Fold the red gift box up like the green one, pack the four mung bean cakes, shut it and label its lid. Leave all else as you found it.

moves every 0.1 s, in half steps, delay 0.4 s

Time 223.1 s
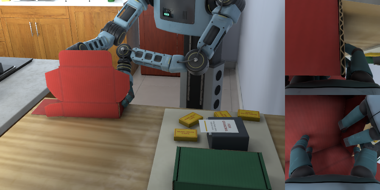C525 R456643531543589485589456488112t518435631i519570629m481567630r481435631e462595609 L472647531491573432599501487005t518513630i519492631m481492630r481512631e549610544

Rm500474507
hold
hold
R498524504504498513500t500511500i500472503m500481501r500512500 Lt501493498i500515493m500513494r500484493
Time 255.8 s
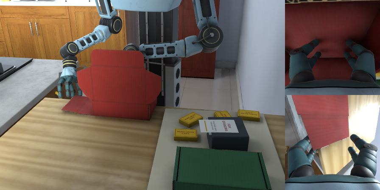C525 R415650556506575434472437427090t518446631i519551631m481552631r481448631e455594653 L483650530495598480597499475064t519540631i519460631m481460631r481539631e561586544

R533426485503506500500t500505501 Lt500501500
R540428484503510500500
R547432483504510499500e536492491
R557440481506512500500t500504501e528492495
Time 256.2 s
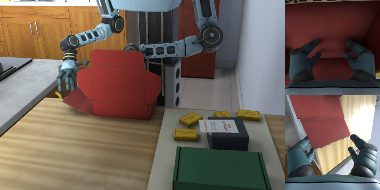C525 R416641555505575434471438427090t518446630i519551631m481552631r481448631e458594653 L483650530496598480597499475064t519540631i519460631m481460631r481539631e561586544

R558450480506512500500e518494499 Li500495501
R543468487e508498500
R521484493501504499500t501500500e503500500
R506496497
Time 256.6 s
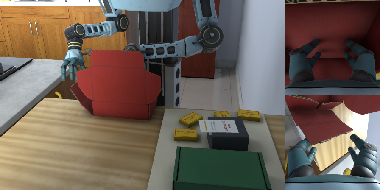C525 R423629553502576435468439427086t518449631i519552631m481552631r481448631e463593652 L483650530495598480597500475064t519540631i519460631m481460631r481539631e561586544

Rt501499500
Rt500498500
Rt500505500i500495500m500495500r500506500 Li500495500
R506504497499498499500t499510500i500489500m500489500r500512500
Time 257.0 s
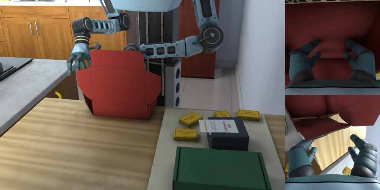C525 R431622551498578437464441428084t519451632i519552631m481552631r481448631e466592652 L483650530495598480597500475064t518540631i519460631m481460631r481539631e561587544

R511510495497494500500t500510500i500489500m500489500r500512500
R517512492497492500500t500510500i500489500m500489500r500512500
R519514491494492500500t500511500i500489500m500489500r500512500
R519514491494492500500t500502500i500496500m500496500r500504500
R519514493496492498500t500510498i500484498m500484498r500516498
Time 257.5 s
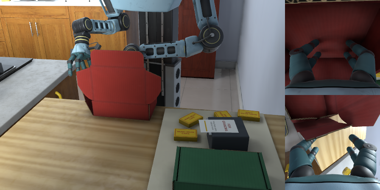C525 R431622550499578437464441428078t519454632i519548631m481548631r481453631e466592652 L483650530495598480597500475064t518540631i519460631m481460631r481539631e561587544

R517514492497494500500t500519495i500470492m500470492r500529492 Lt501500501
R516514493497494500500t500523494i500466489m500466489r500534489
R514514492t500496501i500506501m500506501r500493501
R513514493t500485504
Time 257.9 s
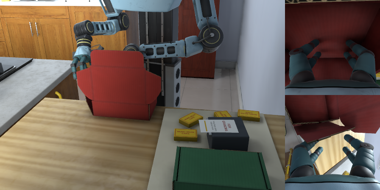C525 R434624549502576435468439428054t519466632i519536631m481536631r481465631e465592653 L483650530495598480597500475064t518540631i519460631m481460631r481539631e561587544

R510516493500498500500t500480504 Li500496501
R509516495t500487502
R509514495
R509514495t500496500
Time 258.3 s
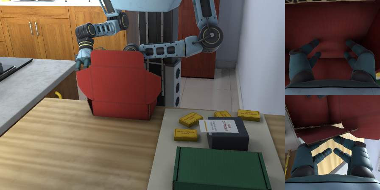C525 R437627547505575434471437428020t519479629i519515627m481515627r481486627e464592654 L483650530495598480597499475064t519540631i519459631m481460631r481539631e561587544

R510512493500496503500
R509510492501490510500t500500499
R510504490502476520500t500502499
R513498488506466530500t500503500
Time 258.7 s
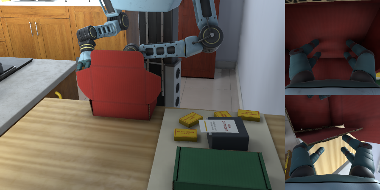C525 R439630546505575434472437427052t518463632i519531631m481531631r481469631e464592654 L483650530495598480597500475064t519540631i519460631m481460631r481539631e561587544

R514494486508458534500t500504500
R514492486508454537500i500493499m500493499r500506499
R516494488509454538500t500509498i500486497m500486497r500514497
R519498488509454538500t500511498i500482496m500482496r500518496 Li500497501
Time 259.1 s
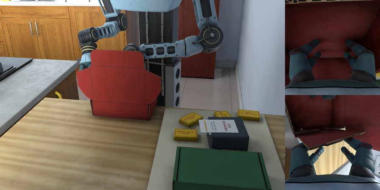C525 R440631545505575434480437425052t518463631i519531631m481531631r481469631e463593653 L483650530495598480597500475064t519540631i519460631m481460631r481539631e561587544

R520500489509454538500t500501500i500504501m500505501r500495501
R520504489509454538500t500496501i500511502e461508479
R521506491508452537500i500515503e464506479
R521508491508452537500i500515502 Li500496500
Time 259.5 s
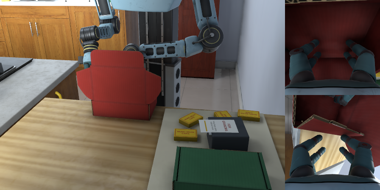C525 R443630543505580440515440422043t518468631i519528630m481526630r481473630e454595651 L483650530495598480597500475064t519540631i519460631m481460631r481539631e561586544

R520512492509454538500i500512501
R519516493508454540500 Lt500499500
R519518493508454540500
R517518495508454537500i500502500
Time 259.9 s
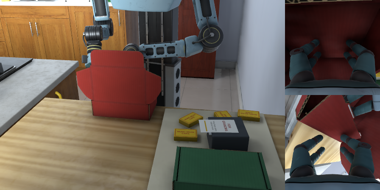C525 R447630541501584445554453430044t518469631i519529631m481530631r481470631e447597647 L483650530495598480597500475064t519541631i519460631m481460631r481539631e561586544

R516520496508454537500i500499500
R514520497509456536500i500498500
R507516499505470526500i500496500 Lt500500501i500497501
Ri500495500
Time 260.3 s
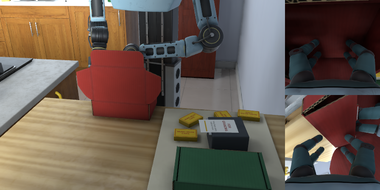C525 R450633540495586449581473447053t518469631i519538631m481531631r481469631e440597643 L483650530495598480597500475064t519540631i519459631m481460631r481539631e561586544

Ri500494500
Ri500494500
Ri500494500 Li500497501
R500502500501498501500t500505500i500494500m500495500r500505500 Lt500507501i500491501m500494500r500506500
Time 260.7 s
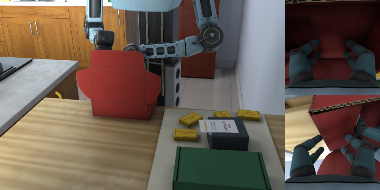C525 R452636540490587451594492467053t518469631i519537631m481531631r481469631e435597639 L483650530495598481597500475064t519540631i519459631m481460631r481539631e561586544

R500510500500494506500 Lt500521500i500477499m500482500r500518500
R497518500498488510500t500499500i500495500m500495500 Lt500527499i500468497m500477500r500523500
R497524500497486514500t500498500i500495500m500495500r500505500 Lt501530497i500468495
R497526500494488514500m500495500r500505500 Lt501525494i500481495m500490499
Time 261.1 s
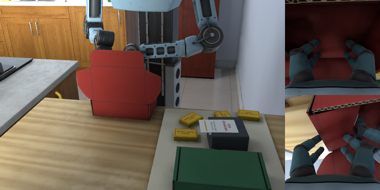C525 R452636540490586451594492468050t518468631i519534631m481531631r481469631e435597639 L483650530495598480597500475064t518540631i519459631m481460631r481539631e561586544

R496526498491492511500i500499499m500495500r500505500 Lt501514495
R494526500487496507500m500495500r500505500 Lt501503499i500501501m500501500r500499500
R492524500486500505500m500495500r500499500 L503494500t500490504i500514506m500508502r500492502
R493520501484500504500m500495500r500499500 L501482501t500484506i500522508m500514504r500485504
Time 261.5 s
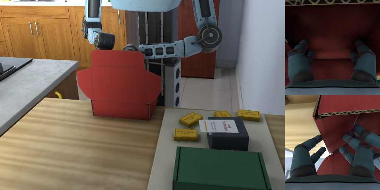C525 R451639540489585449597497474046t518469631i519532632m481525631r481474631e433597639 L482651531496598480597499475112t518567630i519430629m481439632r481561631e560587544

R493516501487500504500i500500501m500495500r500498500 L490468504t500481506i500526508m500518504r500482504
R494514503489500503500m500495500 L479462507m500513502r500487502
R494510503489500503500m500495500 L480466505500500503500t500494501i500510502m500507501r500494501
R493510504491500503500t500504499i500493499m500494498r500507498 L489468500503500506500t500508497i500489496m500484496r500516496
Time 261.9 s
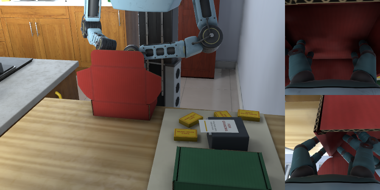C525 R450643539486581443597500476048t518469631i519533631m481520631r481478631e432597642 L483651530495598480597500475112t519569630i519430630m481441632r481559632e561587544

R494508503494500503500t500513497i500479495m500482492r500521493 L497444486509498519500i500486495
R496506501496500501500t500522494i500467489m500471484r500532486 L496418476513498531500e551472479
R499504501496500501500t500521493i500467487m500469481r500533483 L482422476513498540500
R500502500496500501500t500513496i500479491m500473483r500529485 L459448486512498541500
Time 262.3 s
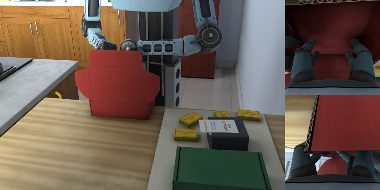C525 R449645539485576437597500477048t518469631i519533632m481515631r481476631e431596645 L480645531494598480597501475086t519554634i519451636m481455635r481546635e559586543

R499502501 L439482503513500537500
R499502501497500500500t500511496i500483492r500529485 L429508515515502530500
Ri500486493 L437524521516504523500
Ri500489495 L453534523517506520500
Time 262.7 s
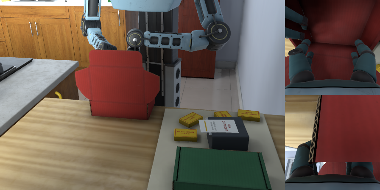C525 R448646539484574435597500477019t518482628i519517628m481509629r481483629e431595646 L477633527476596487595520477109t519563631i519438631m481438631r481562631e566583540

Rt500505498i500491496r500523487 L471532519515506516500
L486528514512504513500
L494516508
Rt500500501i500499500m500483491r500516493
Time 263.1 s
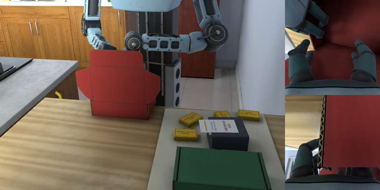C525 R448646539484573434597500477005t518487627i519508625m481507628r481488628e431595647 L465634530460591496590539479110t519563631i519437631m481437631r481562631e564584542

Rt500498501i500501501m500485492r500514494
Ri500501500
R500502500
Rt500501499i500499499
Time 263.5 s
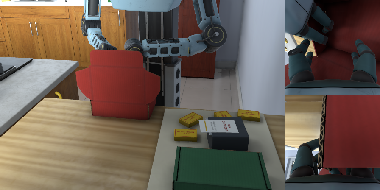C525 R448646539484573434597500477005t518486627i519507625m481507628r481487628e431595647 L462639532453588503586546479110t519563631i519437631m481437631r481562631e563586544

Rt500503499i500498499m500484491r500516492
Rt500505498i500495498m500481489r500519490
Rt500506498i500492497m500478487r500522488
Rt500507497i500491496m500477485r500524487
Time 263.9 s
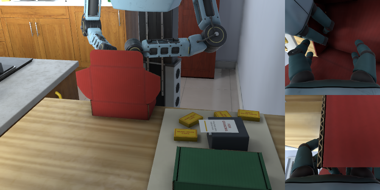C525 R448646539484573434597500477008t518484628i519509625m481507628r481487628e431595647 L462639532453588503586546479110t519563631i519437631m481437631r481562631e563586544

hold
hold
Rt500506498m500477485 L500502503
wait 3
Rt500503498i500495497m500480488r500520489 L500502503501500499500
Rt500499500i500501500m500485492r500515493 L500506503
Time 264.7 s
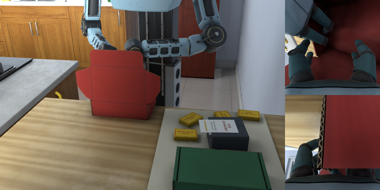C525 R448646539484573433597500477005t518486627i519507625m481507628r481487628e431595647 L462639532453588503586546479110t519563631i519437631m481437631r481562631e563586544

R501504501t500497501i500504502m500488494r500511495 L500512503500498497500
R500506503t500496502i500507503m500491496r500509497 L500516503499498496500
R500508503t500495502i500507503m500493497r500507498 L501520501497498494500
Ri500507502m500494498r500506498 L506522500497500494500
Rt500497501i500506501m500495498r500505498 L507522499499500493500
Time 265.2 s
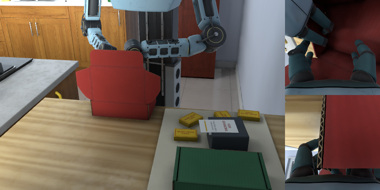C525 R448646539484573434597500477007t518485627i519508625m481507628r481487628e431595647 L462640532454589504586546480110t519563631i519437631m481437631r481562631e563586544

Rt500498500m500496498r500504498 L506524500499500490500
R500504500t500498500i500503500 Li500507503
Ri500502500 L501518501i500510504m500507503
Ri500502501m500497499r500504499 Li500514506m500510504
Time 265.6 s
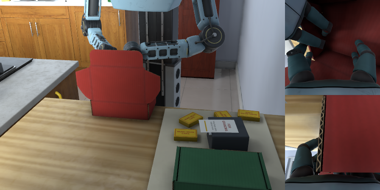C525 R448647539484573433597500477018t518481629i519514628m481507628r481486629e431595647 L462642532456590503588544480112t519563631i519434630m481436631r481562631e561587544

Rt500499500m500498499 Li500516506m500511505
Li500518507m500513505
Rt500504500i500496499m500493499r500509498 Li500520507m500514505
Li500521507m500515505
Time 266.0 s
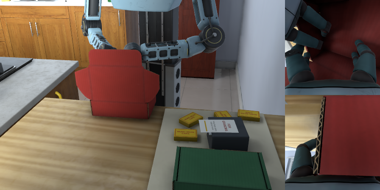C525 R448647539484573433597500476024t518478629i519519628m481507628r481485629e431595646 L463644532457590503588543480112t519563631i519428627m481430628r481562631e561587545

Ri500496499 Li500522507m500516505
Ri500498500 Li500523507m500516505
Li500524507m500516505
Li500525507m500517505
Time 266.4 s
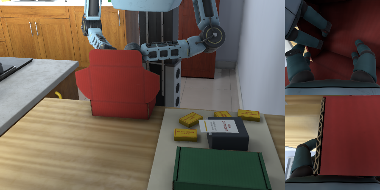C525 R448647539484573434597500476023t518479629i519519629m481507628r481485629e431595646 L463644532456590503588544480112t519563631i519429628m481431629r481562631e562587545

Li500526507
Rm500493497 Li500526507m500517505
Li500527506
Li500527506
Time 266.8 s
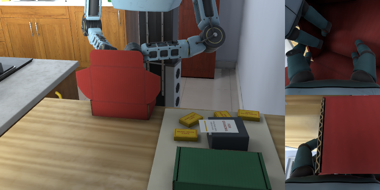C525 R449647539484573433597500477018t518482629i519516628m481507629r481485630e431595646 L463643532455589503587544480112t519563631i519431629m481434630r481562631e562587545

Li500527506m500516504
Li500528506
hold
Li500529506m500516504
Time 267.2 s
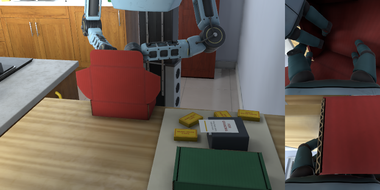C525 R448647539484573433597500477018t518482629i519516628m481507629r481485630e431595646 L463643532455589503587545480112t519563631i519433630m481436631r481562631e562587545

hold
Li500530506
hold
Li500531505m500516503
Li500531505
Li500531505
Li500531505
Lm500510503
Li500532505
Lm500509503
Lm500508502
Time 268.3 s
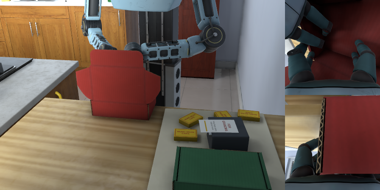C525 R448647539484573433597500477018t518482629i519516628m481507629r481486630e431595646 L463643533455589503587545480111t519563631i519435630m481441632r481562631e562587545

Li500533505m500507502
hold
Lm500506502
Li500534505m500505502
L504524499m500504502
L504528499m500504501
L504530499496502484500i500535505m500503501
L504534499m500503501
L503534500496500482500i500537505m500503501
L503534500496500482500m500503501
L501534499i500540506
R497504497 Li500541506m500504501
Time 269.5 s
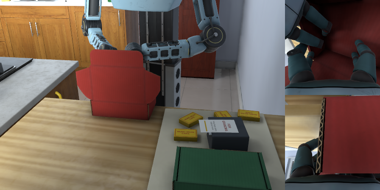C525 R448647539484573433597500477018t518482629i519516628m481507629r481485630e431595646 L463643532454589503587545481112t519563631i519434630m481440632r481562631e562587545

Li500542506
R499506499 Li500543506
Li500545506
R499506499 Li500546506
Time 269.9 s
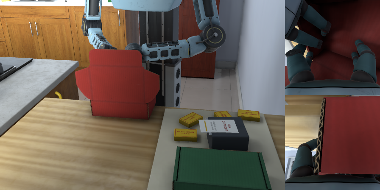C525 R448647539484573433597500476018t518482629i519516628m481506629r481485630e431595646 L463644532455589503587545481112t519563631i519432629m481437631r481562631e562587545

R497506497 Li500547506m500504502
hold
Li500548506
hold
hold
Li500549505
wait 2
Lm500503502
hold
Lt500500499i500550504m500503501
hold
Li500549504
hold
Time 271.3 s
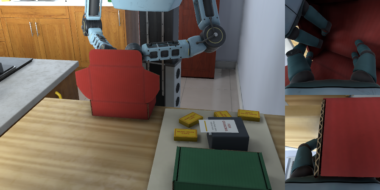C525 R448647539484573433597500476018t518482629i519516628m481506629r481485630e431595646 L463644532454589503587545481112t519563631i519432629m481437631r481562631e562587545

Lt500502500
hold
Li500546504
hold
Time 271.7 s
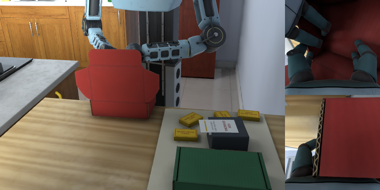C525 R449647539484573433597500476018t518482629i519516628m481506629r481484630e431595646 L463644532455589504587545481111t519562631i519435630m481437632r481562631e562587545

hold
Lm500502500
Lt500503499
hold
Li500545504
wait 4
Lt499503500m500501501
hold
Li500544505
Lt500502499
hold
Ri500501500m500496498r500508497 L497528500493500484500t500492499i500526502m500510500r500489500
Rt500498501i500503501m500503500r500503499 L496516501496500490500t500489500i500517501m500511500r500488500
Rt500496502i500506502m500513502r500496501 L494502503496500496500t500488500i500515501m500512500r500489500
R499504499t500495502i500506502m500516502r500492501 L496486501494498497500t500489500i500517502m500514501r500489500
